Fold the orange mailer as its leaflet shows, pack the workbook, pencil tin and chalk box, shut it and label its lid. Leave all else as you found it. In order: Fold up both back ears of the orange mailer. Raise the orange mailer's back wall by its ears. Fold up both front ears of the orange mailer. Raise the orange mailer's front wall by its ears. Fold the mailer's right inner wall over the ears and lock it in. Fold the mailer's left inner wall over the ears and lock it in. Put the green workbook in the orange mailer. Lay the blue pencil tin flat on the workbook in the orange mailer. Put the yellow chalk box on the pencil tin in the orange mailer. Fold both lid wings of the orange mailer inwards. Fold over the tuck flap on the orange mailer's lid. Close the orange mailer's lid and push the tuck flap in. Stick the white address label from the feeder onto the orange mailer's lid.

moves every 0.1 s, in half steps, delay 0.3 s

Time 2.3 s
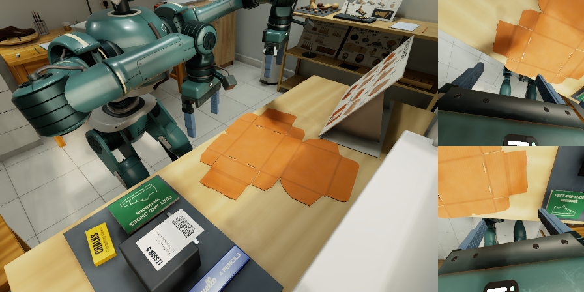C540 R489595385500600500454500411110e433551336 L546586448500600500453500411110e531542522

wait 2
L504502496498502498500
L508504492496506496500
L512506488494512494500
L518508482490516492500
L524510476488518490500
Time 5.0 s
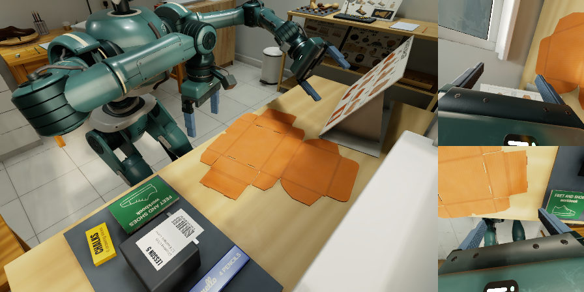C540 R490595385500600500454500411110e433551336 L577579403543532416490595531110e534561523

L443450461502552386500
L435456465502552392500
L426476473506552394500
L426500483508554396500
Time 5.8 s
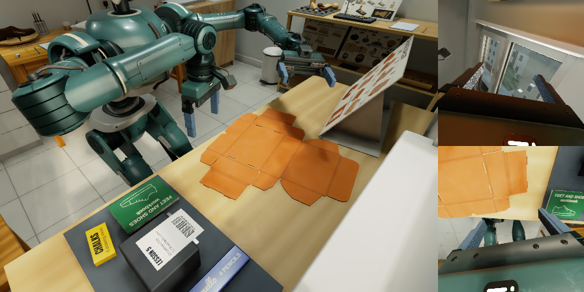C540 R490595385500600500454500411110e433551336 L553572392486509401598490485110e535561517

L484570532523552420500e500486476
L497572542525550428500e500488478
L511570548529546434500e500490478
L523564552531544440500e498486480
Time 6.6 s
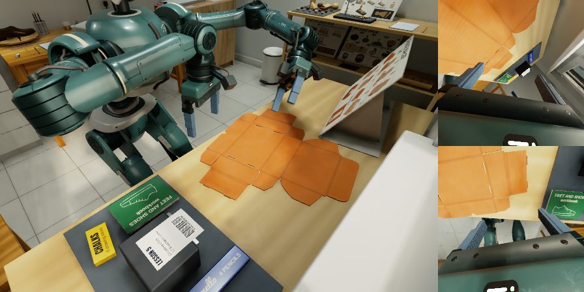C540 R490595385500600500454500411110e433551336 L547600407466573441502438422110e535556508

L541520551530526470500e498494484
L539514549526522472500e498488490
L533508543524518476500e498492492
L529502536522514482500e498496492
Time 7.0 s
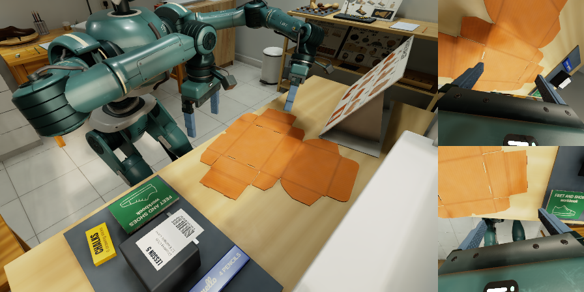C540 R490595385500600500454500411110e433551336 L556607420480593468465463414110e535555505

L526500530518512486500e500498490
L520500524514510490500
L512500516510506494500
L508498508506502496500
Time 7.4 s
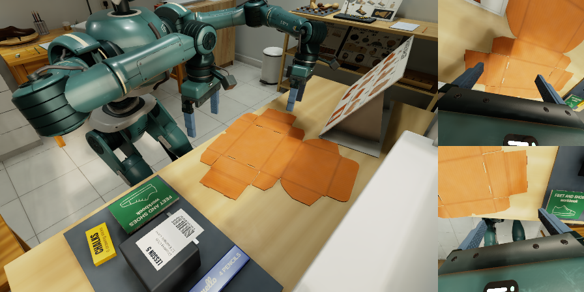C540 R490595385500600500454500411110e433551336 L563608429492599487449485415110e535553504

hold
hold
hold
R532518484502502500460
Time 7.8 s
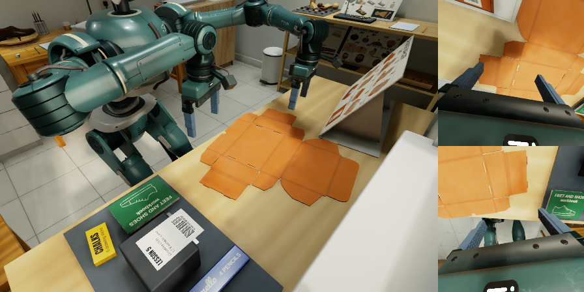C540 R490595385500600500454500411110e433551336 L566608432496600494445493417110e535553503

R562536469502504498460
R575544463502506498460 L500502500
R575542463502506498460
R573542465502506498467
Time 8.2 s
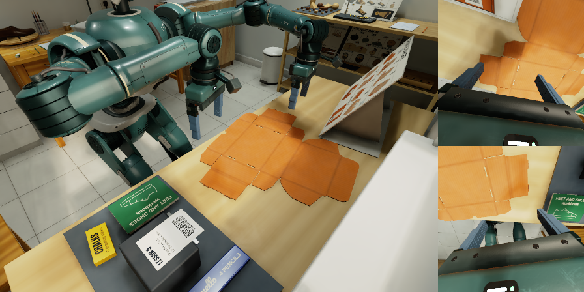C540 R496598382501600501453501412097e436553337 L566608432496600494445493417110e535553503

R573546465504506498500
R571552465504506498500
R569556467502506496500
R564560469502506496500e538520523
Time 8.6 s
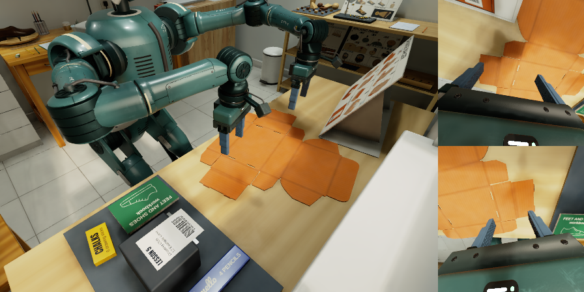C540 R510606375501600503449504414066e442557339 L566608432496600494445493417110e535553503

R556558473502506496500e536520523
R534536483e522516514
Re506506504
hold
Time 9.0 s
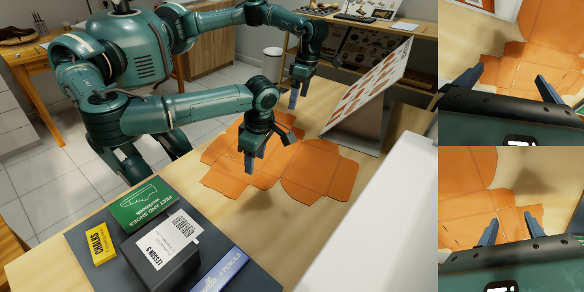C540 R526620367503600506445507417055e452564345 L566608432496600494445493417110e535552503

R500500500
R502508500 L502506500500500500460
R506544500 L508536496500500500460
R510576500 L514570494500500500460
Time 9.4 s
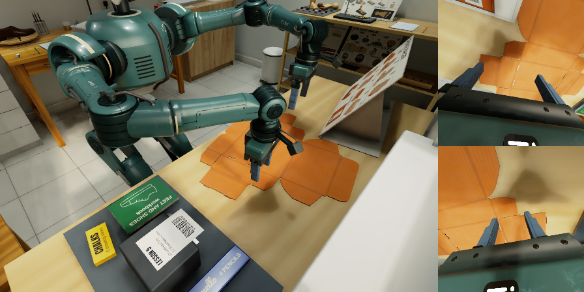C540 R528622366504600506445507417055e453565345 L566608432496600494445493417110e535553503

R508572498 L518588492500500500460
R502544500 L516584492500500500464
R500522500 L510578494
L506572496
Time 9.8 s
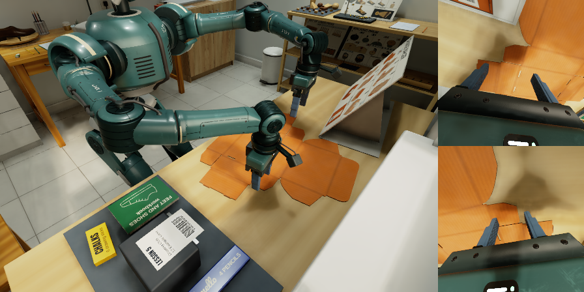C540 R529634366504600506445507417055e454571346 L568621431496600494445493417082e535559501

L504556498
L502536498
L502516498
hold
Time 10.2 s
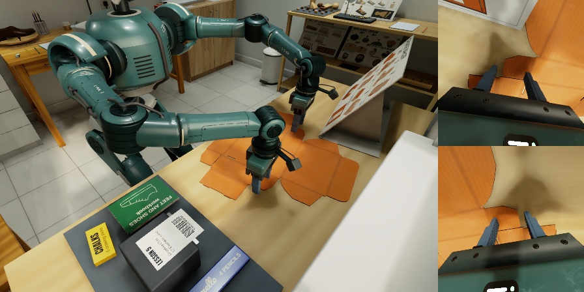C540 R529634366504600505445506417055e455571347 L570636430496600494445493417055e536567498

hold
R500514508 L496512494
R502510514 L490510488
R504508522 L486508482
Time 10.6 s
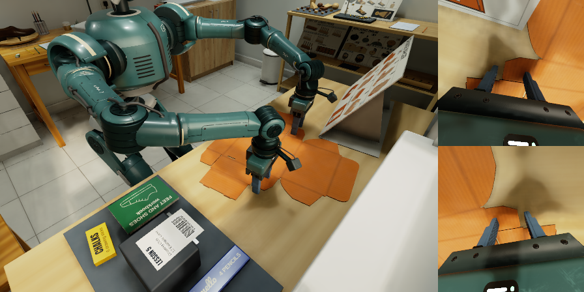C540 R529634366504600504445506417055e455571347 L570636430497600495445494417054e535567497

R508508526 L484508478
R508506520 L486506482
R506504512 L490504488
R504492510506500498500 L492492490
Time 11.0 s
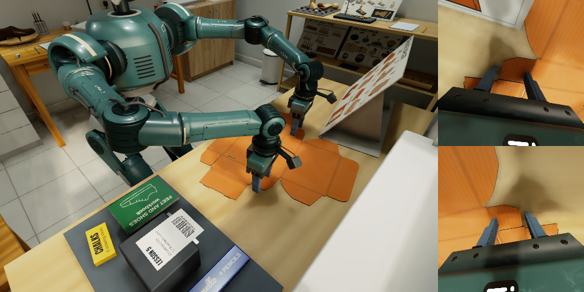C540 R530634368503600504445505417057e456571348 L569636429497600496445495416057e535567496

R504480510508500496500 L492480492492500504500
R506468510510500492500 L492468490488500506500
R508464514512500490500 L490464488486502510500
R510468516516500490500 L488468484484502512500
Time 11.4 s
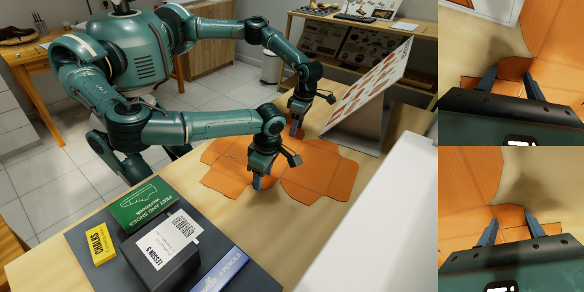C540 R531633369504600506445507417057e456571348 L568635427496600494445493417056e535566497

R512472520518500490493 L486472482482500512493
R518476528522500486500 L480476472480500514500
R525482542526498482489 L473482460476502516490
R533496553528498482500 L465494447474502520500
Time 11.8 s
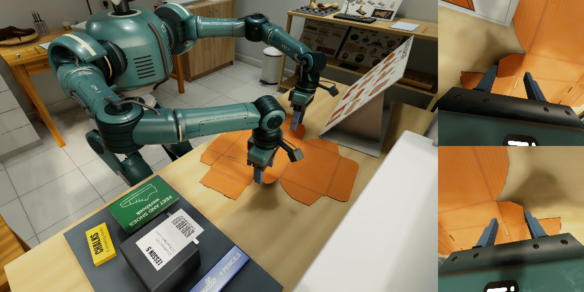C540 R531626371510598515445518418055e453569345 L567627426490598485446482418054e536565500

R539514561528498482488 L461514441474502522488
R535538557524498486500 L463536445478502520500
R529554544520498490500 L471552456482502516500
R522564532 L478562470e498528492
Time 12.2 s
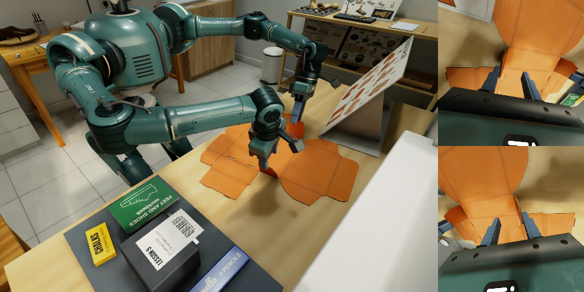C540 R537617379522593531449538423034e452570345 L561619418481593468449463423034e536566501

R523530534506500496500 L479530466e496514484
R514524528 L480522476e496510484
R512532516 L488532482
R506524510 L494524488
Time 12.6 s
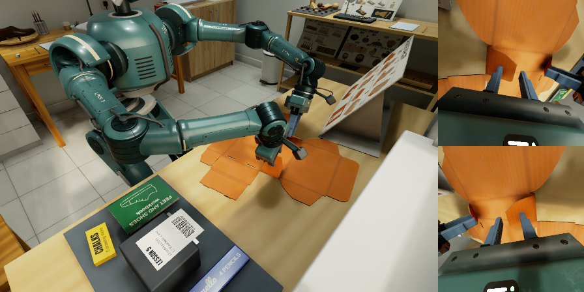C540 R542627386525589539451546426036e454577347 L557628411474589462451454426036e536572499

R502514506500500500496 L498510494500500500496
R498498500498498506500 L502494502506502500500
R492478492494498510492 L506476508510502500494
R486464478490498514500 L514464522516502496500
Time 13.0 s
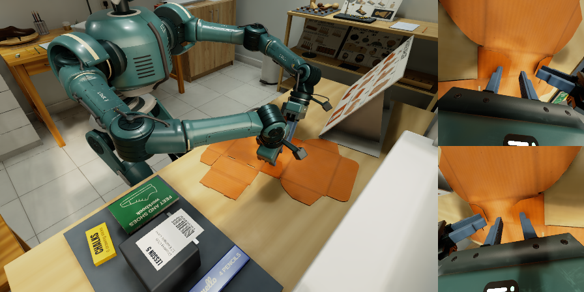C540 R544630389526589539451546426036e457579349 L555632408475589461451454426036e535574496

R478464470488496518494 L518466532522504494494
R477480466484496522500 L521480534528504494500
R477492464480496526494 L523492534530502492495
R478498468480498528500 L522500532532502492500
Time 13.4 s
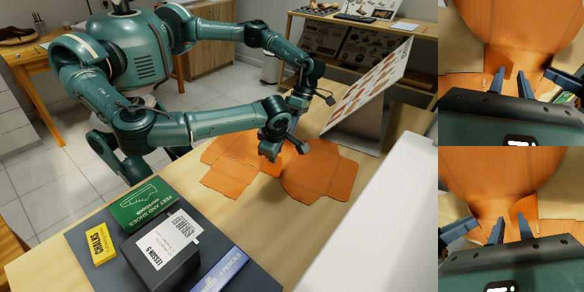C540 R540624385515593532449536422022e459573351 L557626412476593473448465422021e535568493

R482502474480498528500 L518506528532502492500
R486506480482498526500 L512508520532502492500
R490506488484500524500 L508506512530502494500
R496504494490500516500 L504504506518500496500
